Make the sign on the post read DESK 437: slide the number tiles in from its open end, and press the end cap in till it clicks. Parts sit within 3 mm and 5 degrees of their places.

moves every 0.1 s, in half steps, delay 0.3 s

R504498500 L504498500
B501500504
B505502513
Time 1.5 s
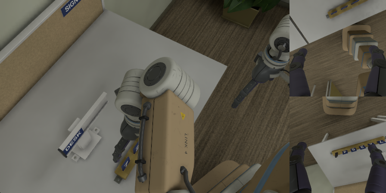C562 R578673347500600500420500440126t500426646i500574647e631595365 L499663306500600500581500559126t500575646i500426647e509593252

L502496499 B510504526
B514506540
B518507552
B522509563
B525510571
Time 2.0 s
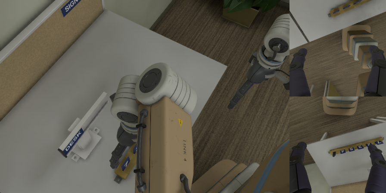C562 R573673346500600500423500436126t500426646i500574647e626595366 L496663302500600500578500563126t500575646i500426647e508593249

B526511575
B528512580
B529512582
B528512580
B526511574
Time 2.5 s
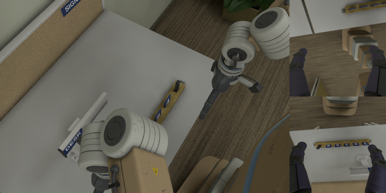C562 R546673340500600500442500418126t500426646i500574647e590595373 L483663276500600500558500581126t500575646i500426647e509593228

B524510569
B521509559
B517507548
B513505536
B508503522
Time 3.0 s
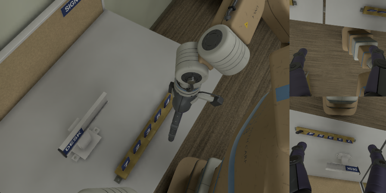C562 R522673326500600500465500406126t500426646i500574647e556595370 L477663249500600500535500594126t500575646i500426647e515593208

B503501509
hold
hold
hold
hold
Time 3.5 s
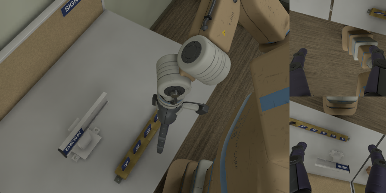C562 R516673321500600500472500404126t500426646i500574647e547595368 L477663241500600500528500596126t500575646i500426647e518593204

R504506510499486506500t500506500i500493500
R507514524496474512500t500512500i500488500
R512524542493466516500i500489500
R513534555494466513500t500510499i500490499
R513546567494466513500t500507500i500489500
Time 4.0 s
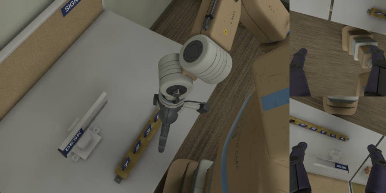C562 R516674322498600500478499402124t500429646i500570647e547595369 L477663241500600500529500596126t500575646i500426647e517593204

R515558578495466515500t500506500i500489500
R517562586495466515500t500505500i500488500
R517564586495466515500t500506500i500489500e523546599
R517566586495466515500t500507500i500489500e530554599
R516566584495466515500t500508500i500488500e537566599
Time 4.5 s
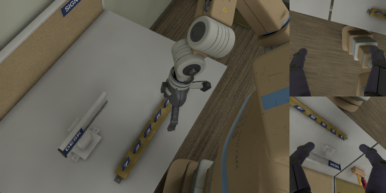C562 R518686338486599492509493401093t500443646i500553647e548600390 L477663241500600500529500596126t500575646i500426647e518593204

R516568584497466514500t500508500i500488500e545578599
R515572582497466514500t500508500i500488500e556586595
R514574580495466515500t500508500i500488500e571588585
R512574577495466515500t500508500i500488500e582590576
R513574574495466515500t500511500i500494500
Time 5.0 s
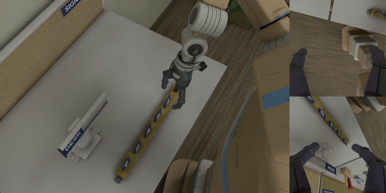C562 R522704359478596481539491408065t500454646i500536647e557615416 L477663241500600500529500596126t500575646i500426647e518593204

R512578570497466514500t500512500i500495500
R513584567496466517500t500512500
R512586561496466517500t500503499i500493498
R510592555496466517500t500511496i500480493
R508594547496466517500t500504499i500495499
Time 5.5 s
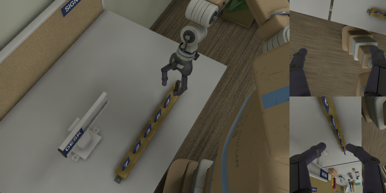C562 R524726380474591468567493426036t500471646i500524647e581642435 L477663242500600500529500596126t500575646i500426647e518593204

R506594536497472514500t500512497i500488496
R505588523498482508500t500498502i500508503e485548495
R504578510500490504500t500498502i500510503
R501562502
R499540498
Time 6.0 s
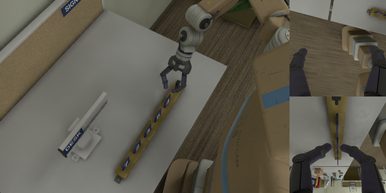C562 R526748391474587458583498445014t500481644i500511643e586652437 L477663242500600500529500596126t500575646i500426647e518593204

R501524497
R501510497
hold
hold
hold
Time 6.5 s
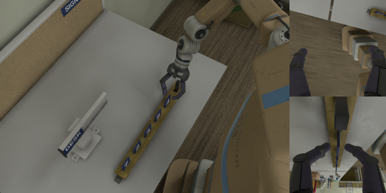C562 R526761392474587457585499447029t500477646i500522647e582660435 L477663242500600500529500596126t500575646i500426647e518593204

hold
hold
R502494496
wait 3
R500502496t500505500i500495500
R499508494
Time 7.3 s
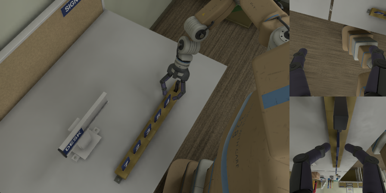C562 R526761391474587458585500447029t500477646i500522647e582660435 L477663242500600500529500596126t500575646i500426647e518593204

R500512496t500505500i500495500
R502512499t500505500i500494500
R503508498t500505500i500495500
Rt500505500i500495500
R502500499t500505500i500494500
Rt500505500i500494500
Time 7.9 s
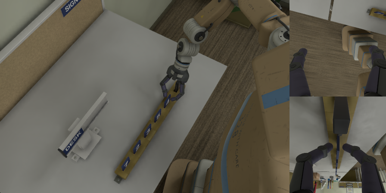C562 R526763391474587458585500447018t500482646i500517647e581661435 L477663242500600500529500596126t500575646i500426647e517593204

Rt500505500i500494500
Rt500505500i500494500
Rt500506498i500491496
R501496497t500517490i500474484
R501488497t500527482i500460470
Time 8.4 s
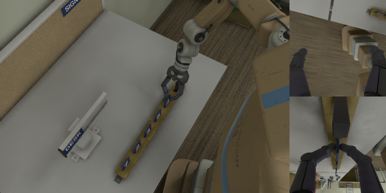C562 R526764391474587458585500447003t500490646i500510647e580662434 L477663242500600500529500596126t500575646i500426647e517593204

R501478497t500530479i500458466
R499464498i500458467
R493452500498500501500t500529481
R477438500495500503500
R460432499493500504500
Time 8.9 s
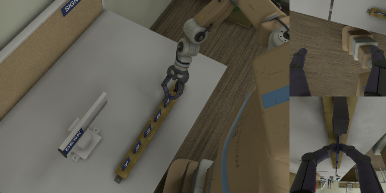C562 R526762391474587458585500447000t500492645i500508646e581661435 L477663242500600500529500596126t500575646i500426647e518593204

R441430499493500504500
R426434498492498502500
R416440497492498502500
R412446498493500504500
R411454496493500504500e433482478
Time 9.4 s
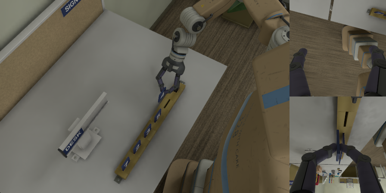C562 R518748391471584454584500447000t500493645i500508646e582655436 L477663242500600500529500596126t500575646i500426647e517593204

R408460495493500504500e428486471
R404464493493498504500
R409472493493500504500
R422478492493500504500
R434486491493500504500
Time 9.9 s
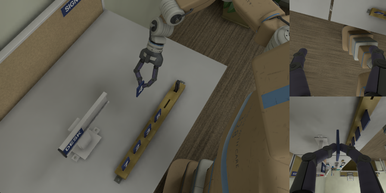C562 R493735390470580448585498448000t500493645i500508646e563651429 L477663242500600500529501596126t500575646i500426647e518593204

R454492491
R470494493
R488494496
R499496498
hold
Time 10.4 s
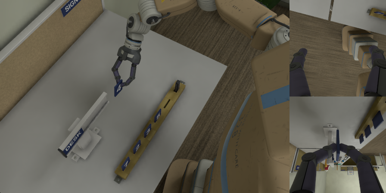C562 R476731388469576444586497448000t500493645i500508646e552653422 L477663242500600500529500596126t500575646i500426647e518593204

hold
hold
hold
R504498500
hold
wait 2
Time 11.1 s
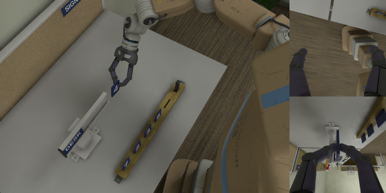C562 R474731388468576444585498448000t500493645i500508646e550653421 L477663241500600500529500596126t500575646i500426647e518593204

R495498496497496499500
R489496493496494500500
R485496491
R488498488
R492498486500500500500
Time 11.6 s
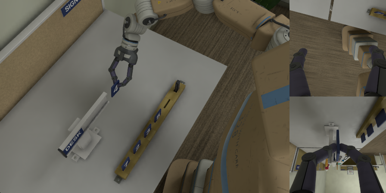C562 R473731388469576442586497450000t500493645i500508646e550653420 L477663242500600500529500596126t500575646i500426647e518593204

R493496485
R493498488
R494502494
R496506498502500499500
R500506496505500497500
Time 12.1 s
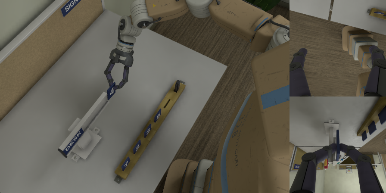C562 R470731385470575441587496451000t500493645i500508646e546654417 L477663241500600500529500596126t500575646i500426647e518593204

R498500492510500494500
R495490489515500491500
R494486483519500488500
R492488479517500490500
R490490476510500494500
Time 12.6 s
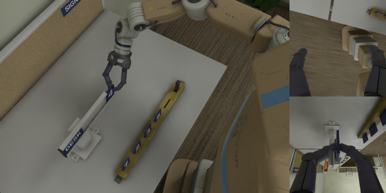C562 R469732384472579445587496451000t500493645i500508646e543654414 L477663242500600500529500596126t500575646i500426647e518593204

R492494475505500497500
R494496478
R497496488
R500496493
hold
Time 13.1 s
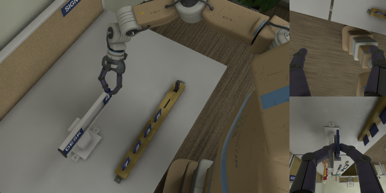C562 R466731379478585453587495450000t500493645i500508646e537650407 L477663241500600500529500596126t500575646i500426647e518593204

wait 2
R503498498t500515492i500475486
R502498496t500501500i500499500
Rt500498500i500502500
Rt500496500i500504500
R508496505t500491500i500508499
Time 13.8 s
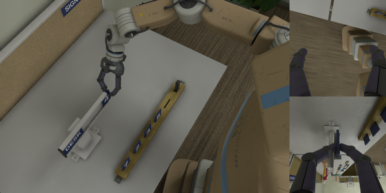C562 R465731377478585453587495450000t500492645i500508646e536650405 L477663241500600500529500596126t500575646i500426647e518593203

R515496512t500490500i500508499
R531496523501502502500t500493501i500506500
R548498529t500498501
R572502517503502501500i500500501
R591506496
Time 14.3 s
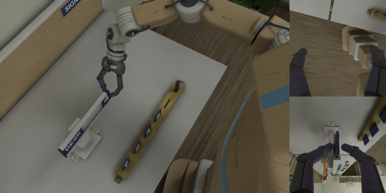C562 R466731379477585453587496450017t500482645i500516646e537649407 L477663241500600500529500596126t500575646i500426647e518593204

R598512465
R595520444500500500500e552510539
R584528430501502502500e528514523
R578540424
R566554424
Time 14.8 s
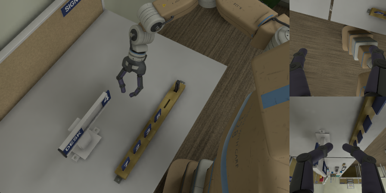C562 R486733378476586455586497449019t500482646i500517647e552649422 L477663242500600500529500596126t500575646i500426647e518593203

R555568433500500500500
R539578448
R527584464501502502500
R515574482
R507560493501502502500
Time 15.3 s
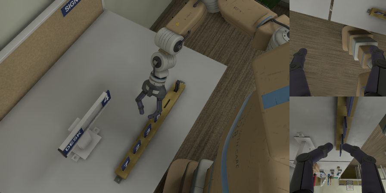C562 R503747361475586456585499448018t500482646i500517647e556656425 L477663241500600500529500596126t500575646i500426647e518593204

R503540498
R503522501
R502506499
R502500499
hold
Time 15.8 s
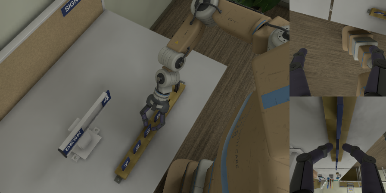C562 R505763357473586457584499446018t500482646i500517647e554668420 L477663241500600500529500596126t500575646i500426647e518593204

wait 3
R503500501t500506500i500494500
R503504501503500501500
Rt500506500i500494500
Rt500506500i500494500
Rt500506500i500494500
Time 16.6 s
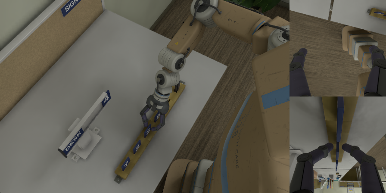C562 R505764357473586457584500446014t500485646i500515647e554669420 L477663241500600500529500596126t500575646i500426647e518593204

Rt500506500i500494500
Rt500506497i500490495
R500496500t500517490i500473484
R500488500t500527481i500459469
R500478500t500530479i500457466e495482503
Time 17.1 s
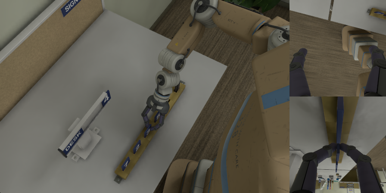C562 R505764357473587458584500446002t500491647i500510648e554669420 L477663241500600500529500596126t500575646i500426647e518593204

R501462502498500501500t500530480
R500448507t500529481
R494434525494500501500
R487424543492498502500
R477422561490498504500
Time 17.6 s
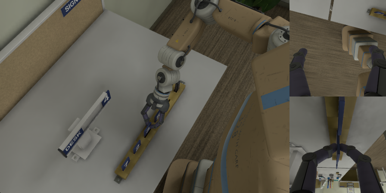C562 R505759358473586458584500446000t500493645i500508646e553666421 L477663241500600500529500596126t500575646i500426647e518593204

R468424574491498505500
R459434582490500504500
R450444582492498502500
R437454581492498502500
R431464571493498504500
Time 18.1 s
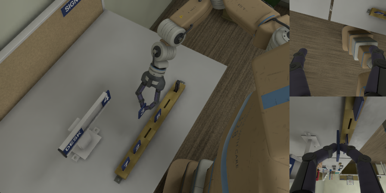C562 R499741371470582452585500447000t500493645i500508646e562656428 L477663242500600500529500596126t500575646i500426647e518593204

R432472553491500505500
R439482535493500504500
R455492518495500503500
R470496509
R485496502
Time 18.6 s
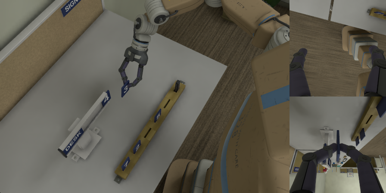C562 R482731389469577445586498448000t500493645i500508646e558652426 L477663242500600500529500596126t500575646i500426647e518593204

hold
hold
hold
R496498498498498501500
R488500496496496500500
R484500489
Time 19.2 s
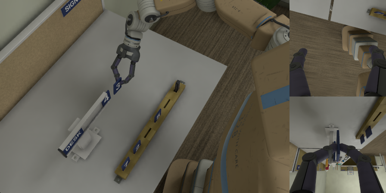C562 R476731391468576444586498449000t500493645i500508646e552653422 L477663242500600500529500596126t500575646i500426647e518593204

R487498482
R489496478
R489496478
R490496480
R491498482
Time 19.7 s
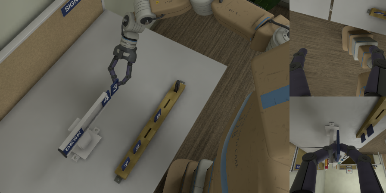C562 R473731389469575442587497450000t500493645i500508646e548654419 L477663242500600500529500596126t500575646i500426647e518593204

R493500488
R494500494
R497504499502500499500
R498506497505500497500
R498500492510500494500
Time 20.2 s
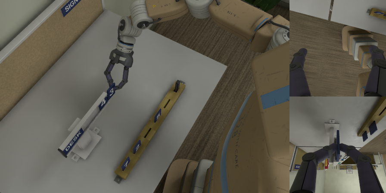C562 R470732385469575442587497450000t500493645i500508646e546655417 L477663241500600500529500596126t500575646i500426647e518593204

R495490489517500490500
R494488483519500488500
R492488479515500491500
R492492475510500494500
R490492473
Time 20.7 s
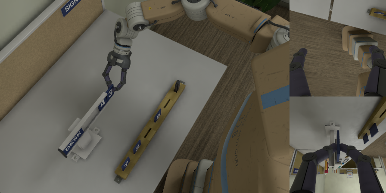C562 R468732384474581448587496450000t500493645i500508646e540652411 L477663242500600500529500596126t500575646i500426647e518593204

R493496481
R497496488
R500498493
hold
hold
